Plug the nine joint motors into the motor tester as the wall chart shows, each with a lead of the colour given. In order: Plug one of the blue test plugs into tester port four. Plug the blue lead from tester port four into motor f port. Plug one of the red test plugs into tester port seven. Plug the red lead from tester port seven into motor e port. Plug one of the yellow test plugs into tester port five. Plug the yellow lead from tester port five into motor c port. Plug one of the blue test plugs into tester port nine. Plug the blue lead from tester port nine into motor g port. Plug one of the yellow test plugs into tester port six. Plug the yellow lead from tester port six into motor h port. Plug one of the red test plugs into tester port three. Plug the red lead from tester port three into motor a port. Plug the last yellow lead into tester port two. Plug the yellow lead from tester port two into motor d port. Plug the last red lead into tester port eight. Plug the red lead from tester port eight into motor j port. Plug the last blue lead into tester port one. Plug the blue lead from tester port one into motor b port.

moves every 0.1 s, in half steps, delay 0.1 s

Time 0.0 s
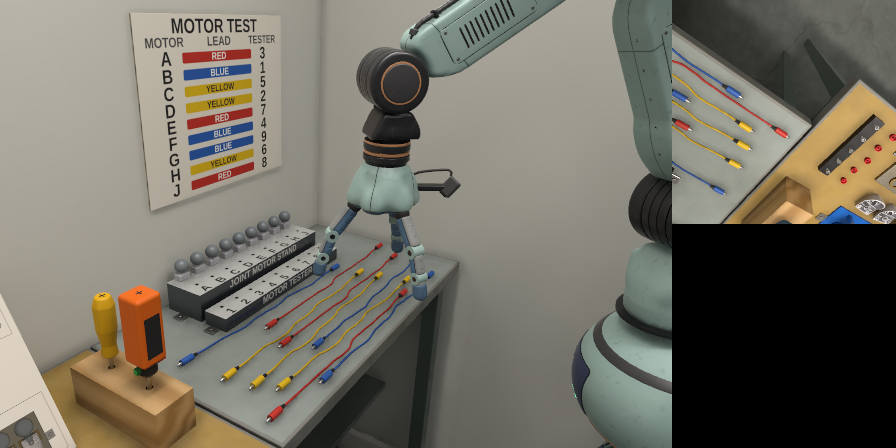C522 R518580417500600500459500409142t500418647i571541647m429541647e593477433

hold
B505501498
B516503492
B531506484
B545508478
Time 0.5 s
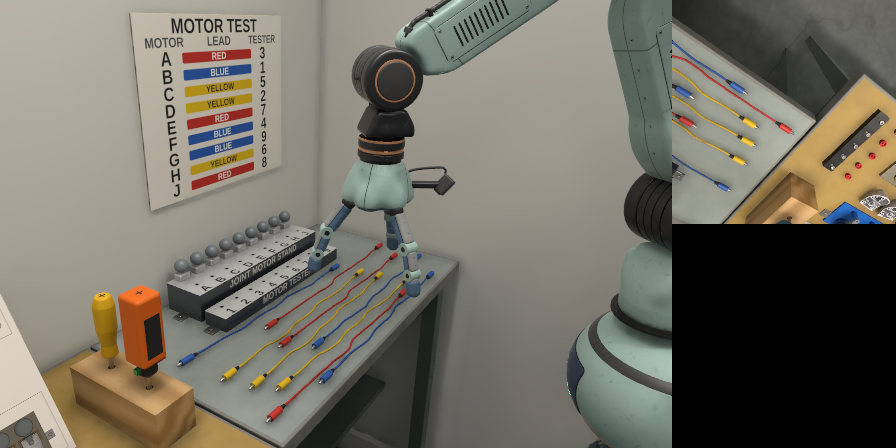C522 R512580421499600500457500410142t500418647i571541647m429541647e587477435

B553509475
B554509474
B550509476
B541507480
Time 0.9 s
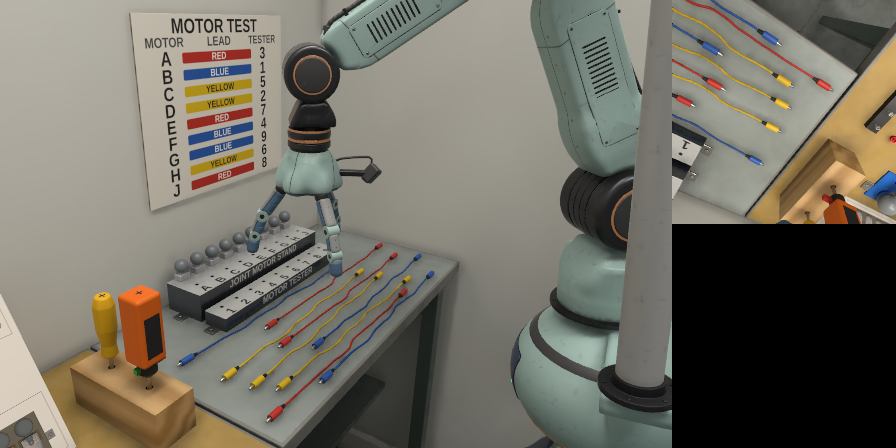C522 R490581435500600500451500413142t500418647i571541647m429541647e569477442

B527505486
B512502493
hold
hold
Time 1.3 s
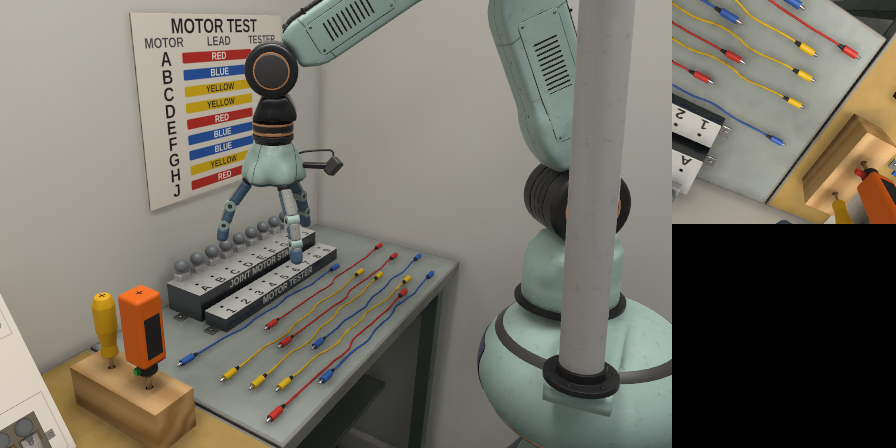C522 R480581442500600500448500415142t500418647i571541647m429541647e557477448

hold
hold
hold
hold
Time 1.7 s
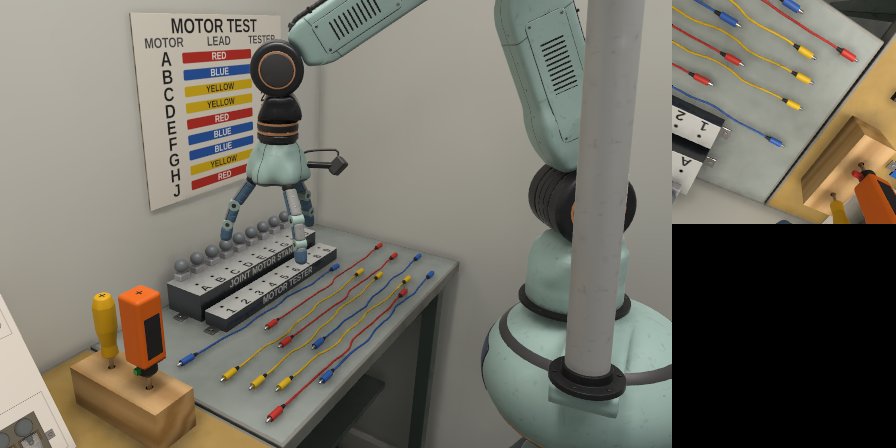C522 R480580442500600500448500415142t500418647i571541647m429541647e557477448

hold
R500498500
hold
Re506510501
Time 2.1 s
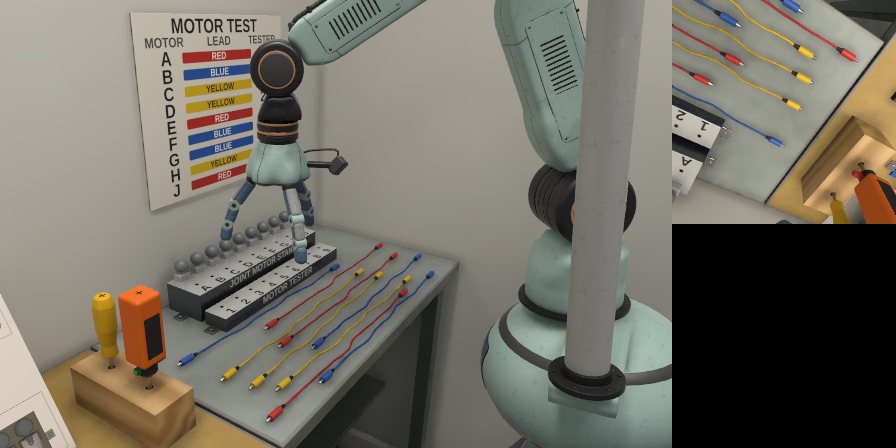C522 R480580442500600500448500415142t500418647i571541647m429541647e557477448

Re511518501
Re513524502
R500494500e513526502
Re514530502
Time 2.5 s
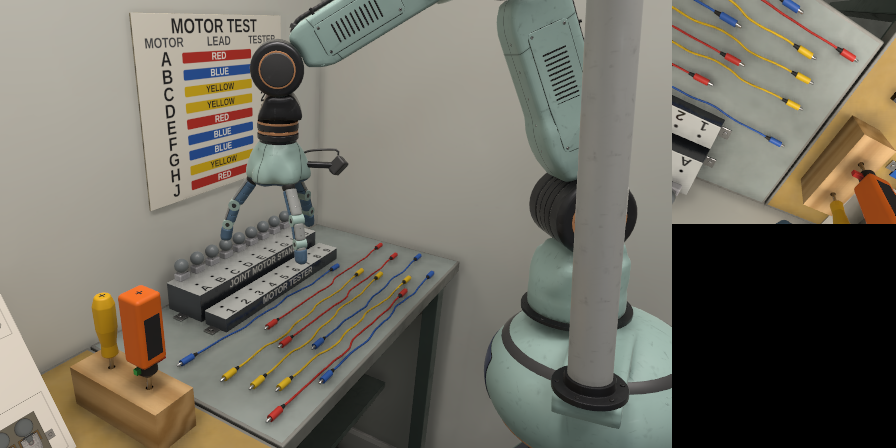C522 R481580441500600500448500415142t500418647i571541647m429541647e559480448

Re515534501
Re515536501
Re513536502
Re513536502
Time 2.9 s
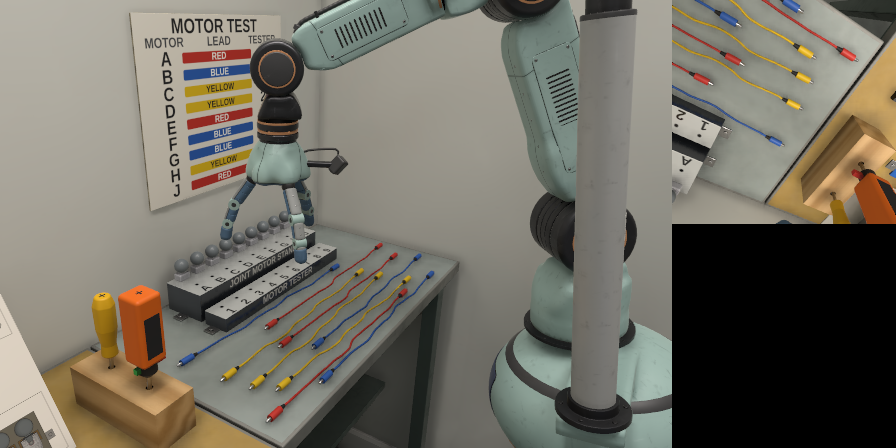C522 R480580442500600500448500415142t500418647i571541647m429541647e562487448

R500500500e511536501
Re511538501
Re510538503
Re508538502
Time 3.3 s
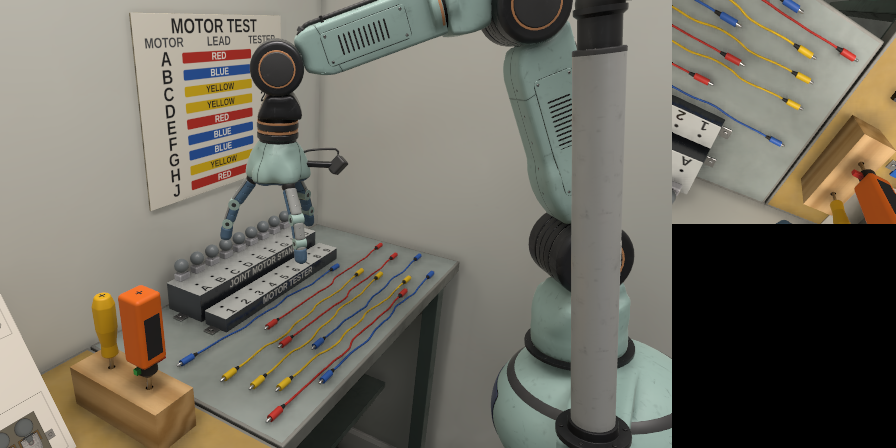C522 R480580442500600500448500415142t500418647i571541647m429541647e564495449

Re506538501
Re505536503
Re505536503
R500502500e504534502
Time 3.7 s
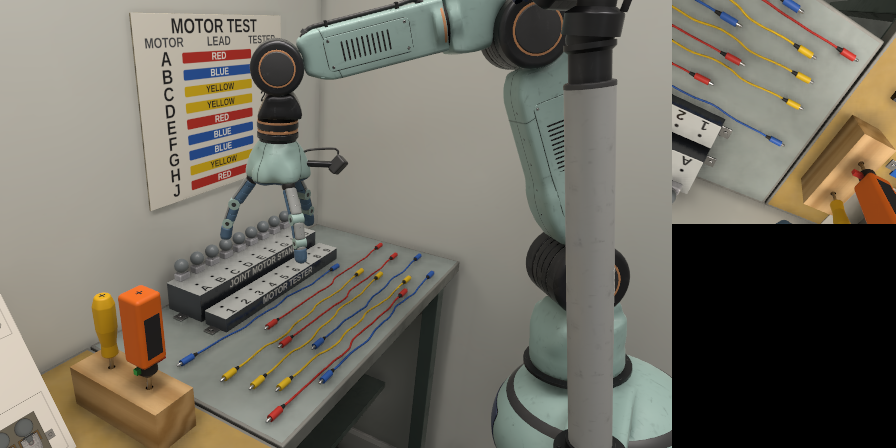C522 R480580442500600500448500415142t500418647i571541647m429541647e566503449

Re503530504
Re501524503
Re499518502
R500502500
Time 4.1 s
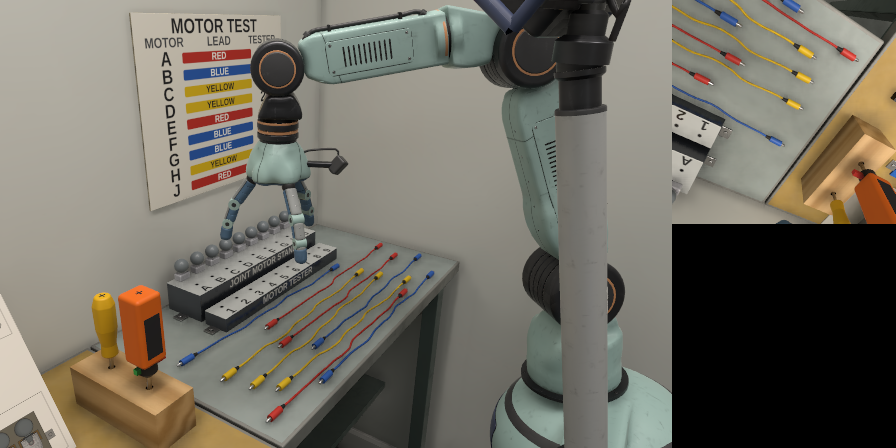C522 R480580442500600500448500415142t500418647i571541647m429541647e567510450

Re499510502
hold
hold
hold
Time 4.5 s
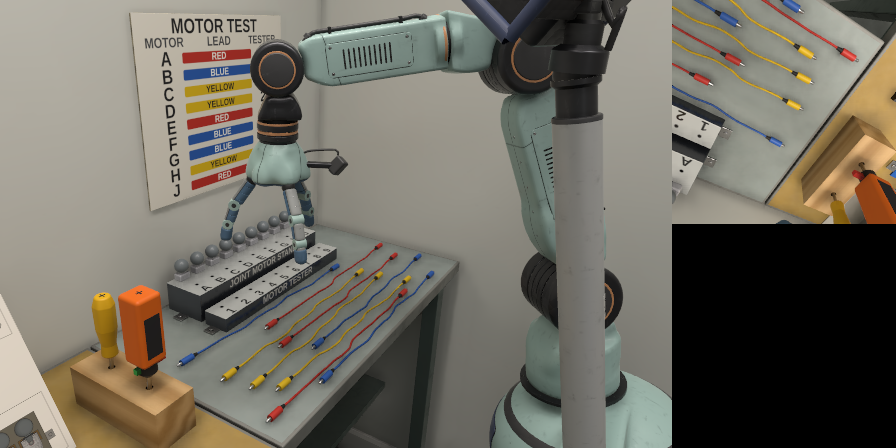C522 R480580442500600500448500415142t500418647i571541647m429541647e567512450

hold
hold
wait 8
R507504508t500505500i495497500m505497500
R515508516t500512500i490494500m510494500
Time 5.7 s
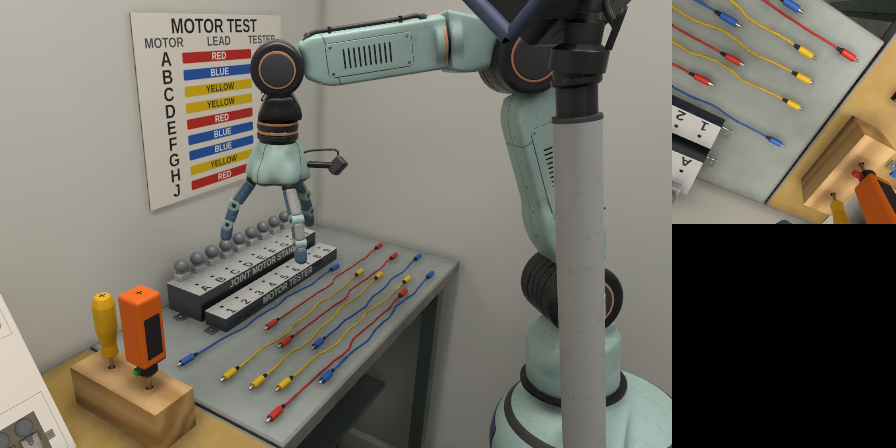C522 R481580442500600500448500415142t500418647i571541647m429541647e567512450

R516510518503500499500t500511500i490494500m510494500
R516510521t500509499i491495499m509495499
R527516531504500497500t500506500i491495500m509495500
R538522545504500497500t500505500i490495500m510495500
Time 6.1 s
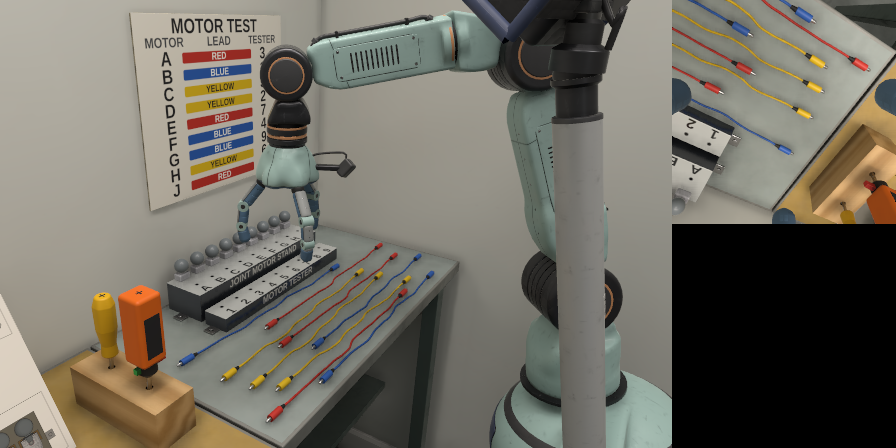C522 R486583448501600502448502415115t500433647i556532647m444532647e571511451

R551528560506500496500t500506500i490494500m510494500
R562532570507500495500t500507500i490494500m510494500
R565534573507500495500t500508500i490494500m510494500
R564536575509502495500t500508500i490494498m510494498
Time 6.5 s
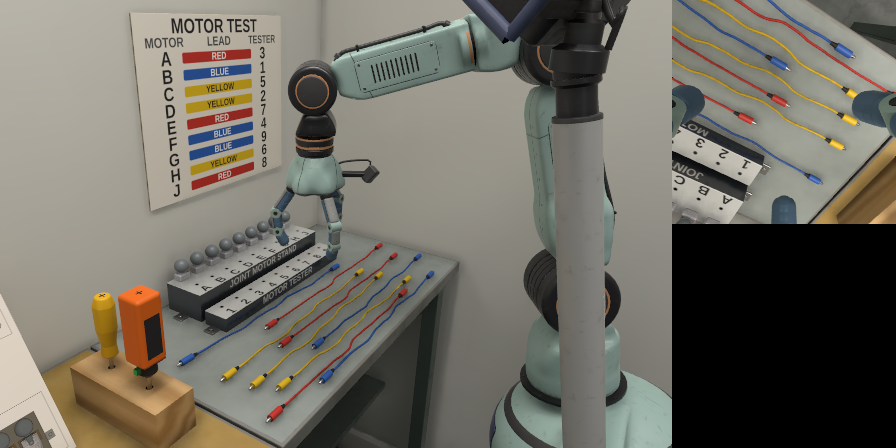C522 R498590462504600506448507415090t500442647i544525647m456525647e580509452

R564536575509502495500t500508500i490494494m510494494
R563536572507500495500t500509500i490494490m510494490
R564536575507500495500t500509500i489494488m511494488
R566536576509500495500t500512494i490494492m510494492
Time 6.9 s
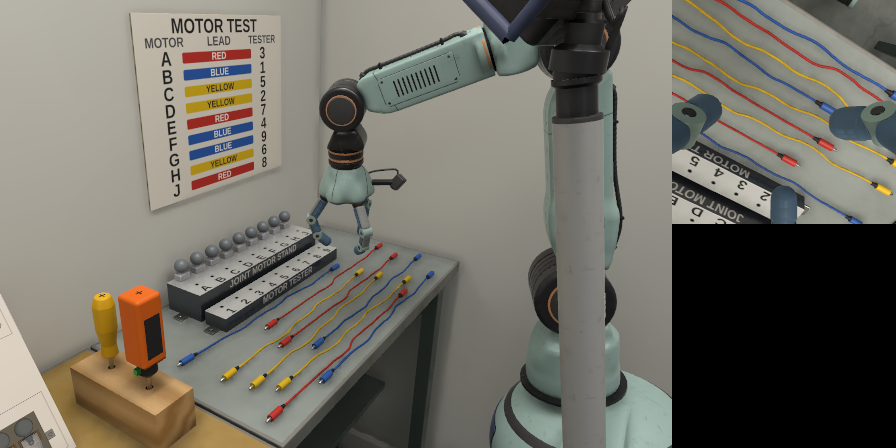C522 R510597477507599510448512416065t500451647i531518639m469518639e586508451

R566536576509500495500t500512490i491495496m509495496
R564536575509500495500t500512488i492495499m508495499
R564536575509500495500t500511491i495497499m505497499
R564536575509500495500t500508496i496498500m504498500
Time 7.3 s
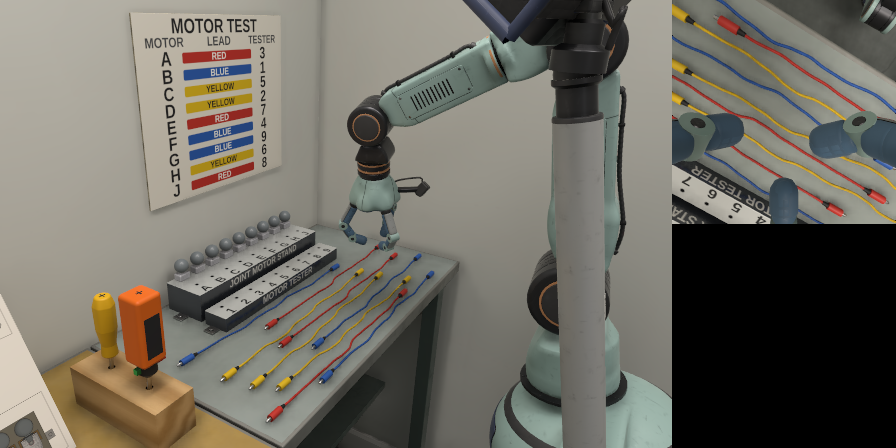C522 R525605494509598515448518416037t500467635i521512633m479512633e589507448

R562534574509500495500t500506499
R562534574509500495500t500505500i498499500m502499500
R564536575510500494500t500505500
R566538576510502494500t500503499i499499499m501499499
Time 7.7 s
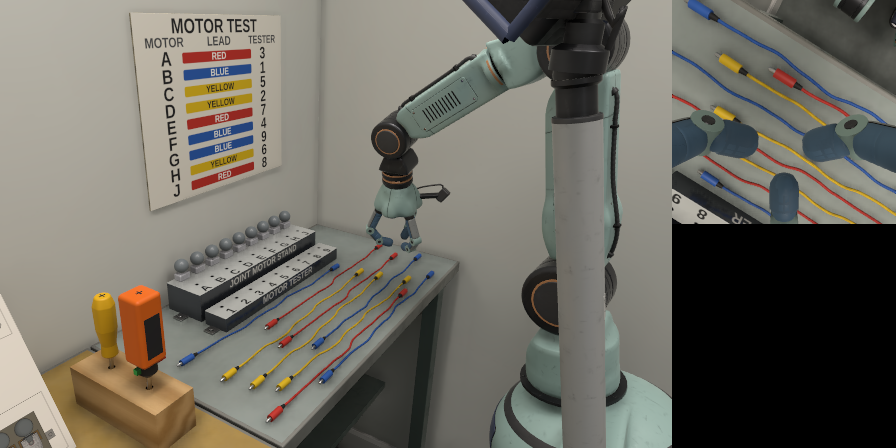C522 R539613510512597520449524418027t500476633i518510633m482510633e587507448

R563538577509502495500t500505498i495497497m505497497
R562540574509500495500t500501499i498499499m502499499
R552552563509500495500t500503499i495497498m505497498
R542564551507500495500t500500501i503502502m497502502
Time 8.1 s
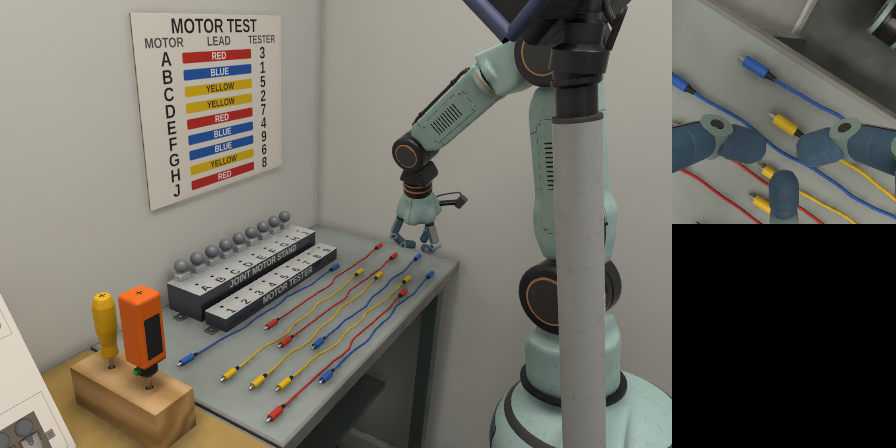C522 R554624528516595526449530419019t500480632i514508631m486508631e580509455

R527556535506500496500i503502502m497502502
R516542521506500496500
R507522508
hold
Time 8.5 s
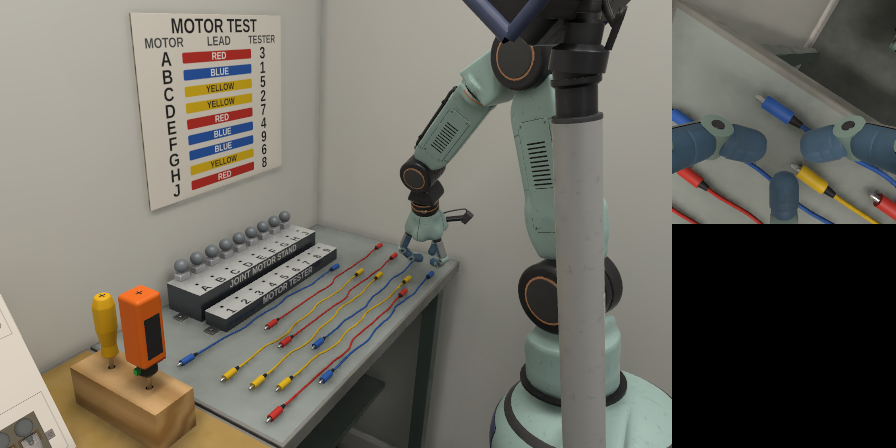C522 R558633533518594528450534420023t500480632i517510633m483510633e576511461

hold
R505512509
R509528518500498500500
R511534523500496500500
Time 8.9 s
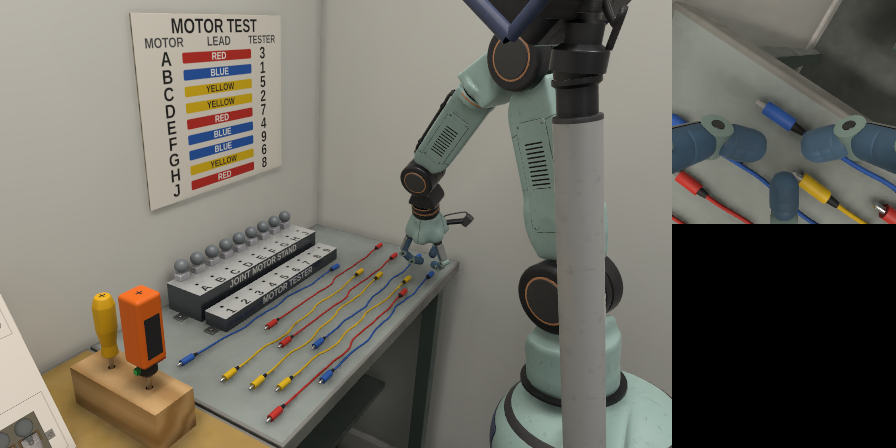C522 R559635534518594529450534421023t500480632i517510633m483510633e575512463

R513534519
R509530513502498501500
R504524506
R502520501
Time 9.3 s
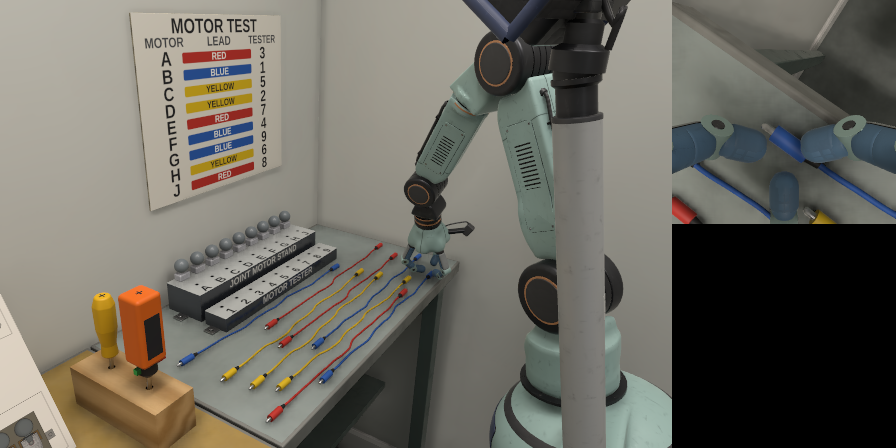C522 R561642538517594529451534420023t500480632i517510633m483510633e571515470

R502518501
R500510500
hold
R500500500
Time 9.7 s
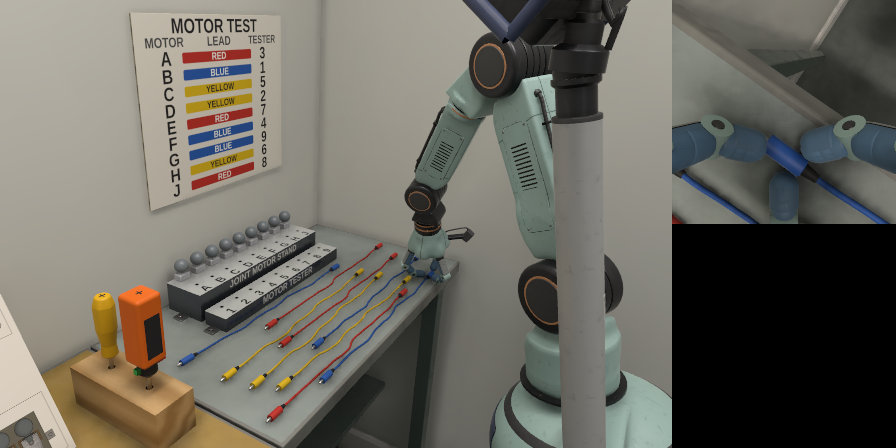C522 R561645538517594530451534420023t500480632i517510633m483510633e571516472

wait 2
R499502502
R499504502
hold
R500504500
hold
Ri501501501m499501501
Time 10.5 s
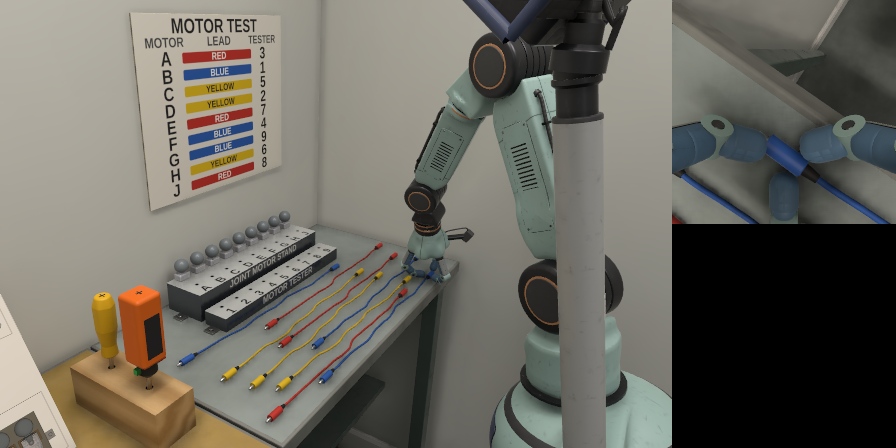C522 R561645538517594530451534420023t500480632i517509632m483509632e570516472

Ri501502501
Ri496499501m503498501
Rm504498501
Ri496498500
Ri496498500m504498500
Ri496498500m504498500
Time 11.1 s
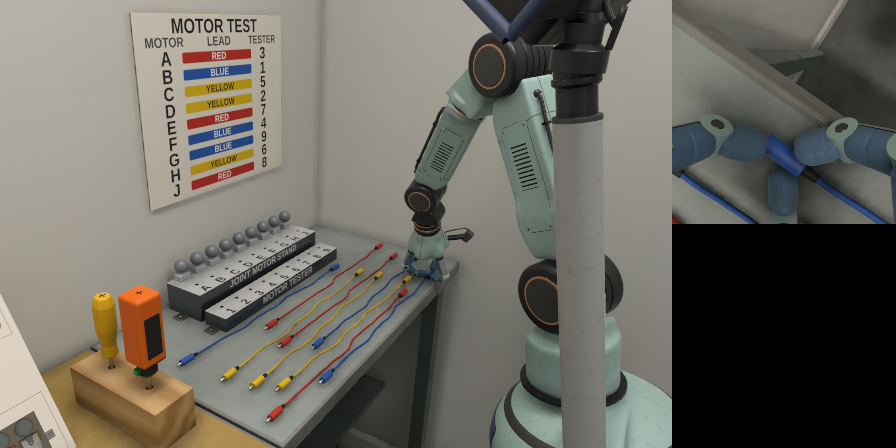C522 R561645538517594530451534420017t500480632i513507632m487507632e570516472

Rt500501500i499500500m501500500
Rt500507497i493497495m507497495
Rt500513492i486493488m514493488
Rt500515490i482490484m518490483
